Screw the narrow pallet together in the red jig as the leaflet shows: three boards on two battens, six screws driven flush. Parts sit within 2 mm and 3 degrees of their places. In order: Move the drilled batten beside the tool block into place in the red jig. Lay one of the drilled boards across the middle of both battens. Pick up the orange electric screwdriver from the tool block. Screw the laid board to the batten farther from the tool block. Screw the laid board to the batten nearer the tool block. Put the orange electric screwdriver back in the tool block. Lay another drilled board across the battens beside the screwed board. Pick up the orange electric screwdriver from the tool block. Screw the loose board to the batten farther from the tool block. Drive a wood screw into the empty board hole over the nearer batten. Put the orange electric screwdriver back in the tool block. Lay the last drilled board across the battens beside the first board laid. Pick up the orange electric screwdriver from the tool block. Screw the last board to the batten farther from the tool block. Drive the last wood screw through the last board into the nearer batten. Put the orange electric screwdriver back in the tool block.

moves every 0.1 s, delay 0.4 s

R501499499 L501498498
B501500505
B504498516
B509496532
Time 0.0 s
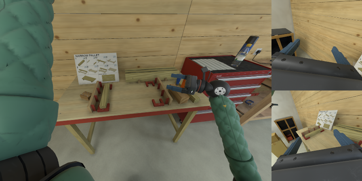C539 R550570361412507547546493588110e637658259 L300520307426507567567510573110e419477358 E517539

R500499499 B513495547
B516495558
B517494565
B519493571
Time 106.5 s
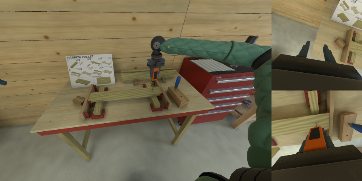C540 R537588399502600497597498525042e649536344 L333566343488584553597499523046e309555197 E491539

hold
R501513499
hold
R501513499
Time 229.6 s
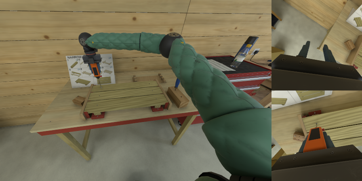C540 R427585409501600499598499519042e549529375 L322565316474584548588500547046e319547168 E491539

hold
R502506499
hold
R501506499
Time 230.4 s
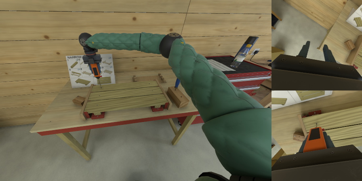C540 R427585409501600499598499519042e549529375 L322565316474584548588500547046e320547168 E491539

R501507499
R501508499
hold
hold
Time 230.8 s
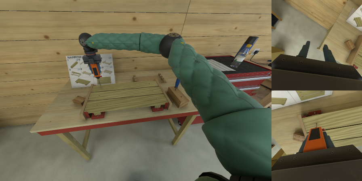C540 R427585409501600499598499520042e549529375 L322565316474584548588500547046e319547168 E491539

R501508499
hold
R502508499
hold
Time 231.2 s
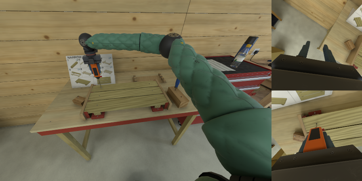C540 R427586409501600499598499520042e549529375 L322565316474584548588500547046e319547168 E491539

R501508499
R501508499
hold
hold
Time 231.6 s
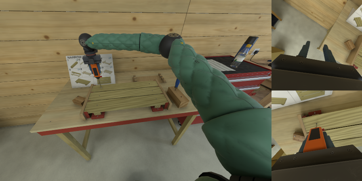C540 R427586409501600499598499520042e549529375 L322565316474584548588500547046e319547168 E491539

R501508499
hold
R501509499
hold
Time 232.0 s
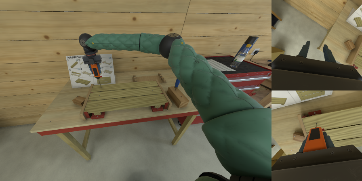C540 R427586409501600499598499520042e549530375 L322565316474584548588500547046e319547168 E491539

hold
hold
R502509499
hold
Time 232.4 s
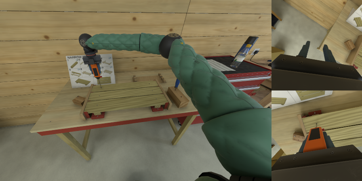C540 R427586409501600499598499520042e549530375 L322565316474584548588500547046e319547168 E491539

hold
R501509499
hold
hold
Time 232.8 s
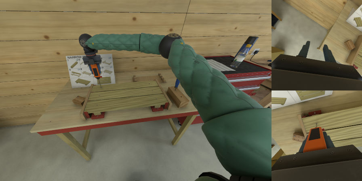C540 R427586409501600499598499520042e549530375 L322565316474584548588500547046e319547168 E491539

hold
R501509499
hold
hold
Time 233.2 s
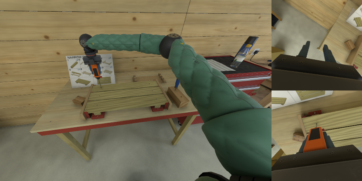C540 R427587409501600499598499520042e549530375 L322565316474584548588500547046e319547168 E491539

R502509499
hold
R501509499
R501510499
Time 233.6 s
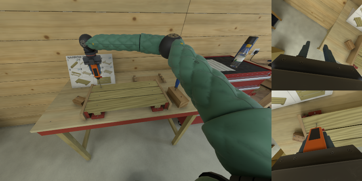C540 R427587409501600499598499520042e549530375 L322565316474584548588500547046e319547168 E491539

hold
hold
hold
R501510499
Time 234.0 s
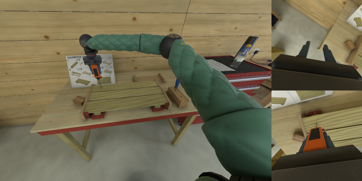C540 R427587409501600499598499520042e549530375 L322565316474584548588500547046e319547168 E491539

hold
hold
hold
R502510499
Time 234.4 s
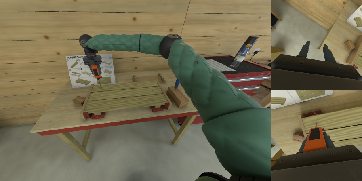C540 R427587409501600499598499520042e549530375 L322565316474584548588500547046e319547168 E491539

hold
R501510499
R501510499
hold
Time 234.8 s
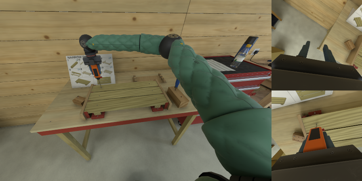C540 R427587409501600499598499520042e549530375 L322565316474584548588500547046e319547168 E491539

R501511499
hold
hold
hold
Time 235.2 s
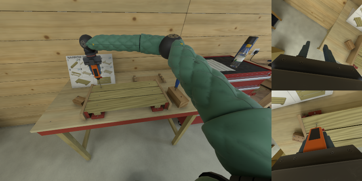C540 R427588409501600499598499520042e549530375 L322565316474584548588500547046e319547168 E491539

hold
R502511499
hold
R501512499
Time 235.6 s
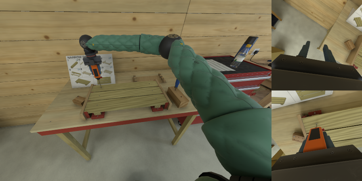C540 R427588409501600499598499520042e548530375 L322565316474584548588500547046e319547168 E491539

hold
hold
hold
R502512499
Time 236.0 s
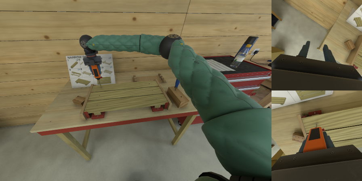C540 R427588409501600499598499520042e549531375 L322565316474584548588500547046e319547168 E491539

hold
hold
R501512499
hold
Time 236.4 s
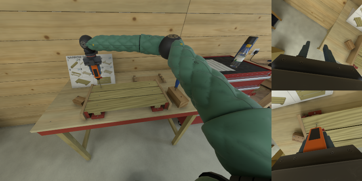C540 R427588409501600499598499520042e548531375 L322565316474584548588500547046e319547168 E491539

hold
hold
R501512499
hold
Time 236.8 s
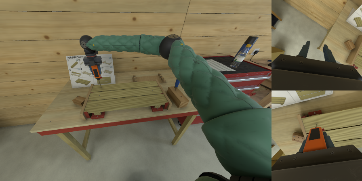C540 R427588409501600499598499520042e549531375 L322565316474584548588500547046e319547168 E491539

hold
R502512499
hold
hold
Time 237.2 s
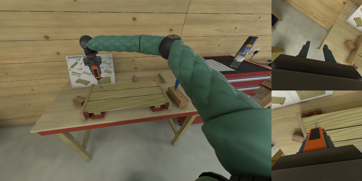C540 R427589409501600499598499521042e549531375 L322565316474584548588500547046e319547168 E491539

R501513499
hold
hold
hold
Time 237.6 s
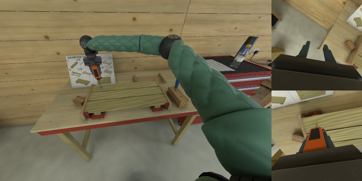C540 R427589409501600499598499521042e549531375 L322565316474584548588500547046e319547168 E491539

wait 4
R501504499
R501495499
R500484498
R497474495
R485477486
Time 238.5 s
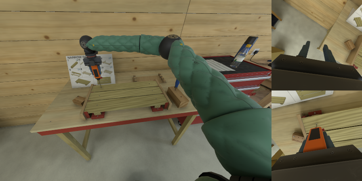C540 R427589409501600499598499521042e548531375 L322565316474584548588500547046e319547169 E491539

R470486478
R461495475e456499492
R458498475e454501491
R459498475e455503490
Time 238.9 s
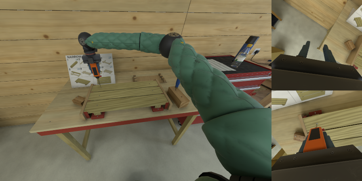C540 R426584407501600498598500518042e549528373 L322565315474584548588500547046e320547167 E491539

R461498475e456502488
R463499475e456503487
R466501476e458508488
R471503480e463510489
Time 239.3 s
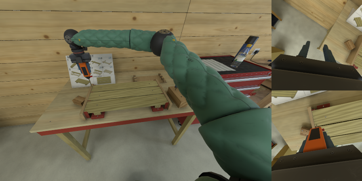C540 R411581398501600498598499519042e534526371 L322565315474584548588500547046e320547167 E491539

R478504485e469509490
R486504490e477508492
R492503494
R497501497
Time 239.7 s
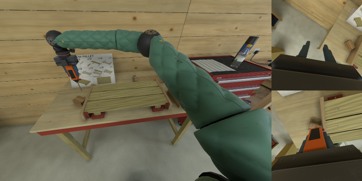C540 R394581388501600498598499519042e520526367 L323565315474584548588500547046e320547167 E491539

R500499498
hold
hold
hold
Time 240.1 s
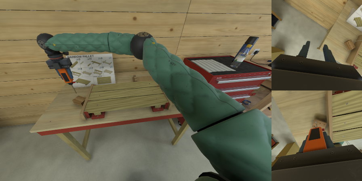C540 R387584384501600498598499519042e513527365 L323565315474584548588500547046e320547168 E491539

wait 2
R501503500
R501509502
R501513503
R500512503
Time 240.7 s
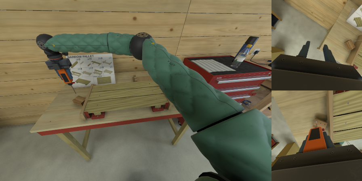C540 R386584384501600498598500519042e512528364 L323565315474584548588500547046e320547167 E491539

R501508501
R501505499
R502503499
R502503499
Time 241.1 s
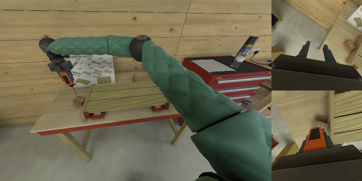C540 R386589385501600498598500519042e512530365 L323565315474584548588500547046e320547167 E491539

hold
R501503499
hold
hold
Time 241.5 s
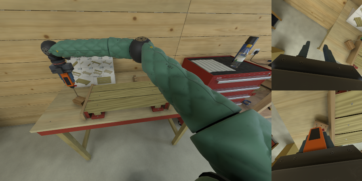C540 R386592385501600498598500519042e512532365 L323565315474584548588500547046e320547167 E491539

hold
hold
R502486499
R502470500
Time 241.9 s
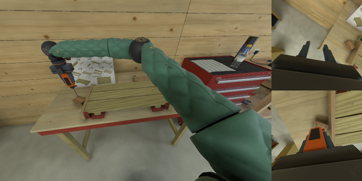C540 R386592386501600498598500519042e511532365 L323565316474584548588500547046e320547168 E491539

R502460499
R506460499
R522469503
R539478509
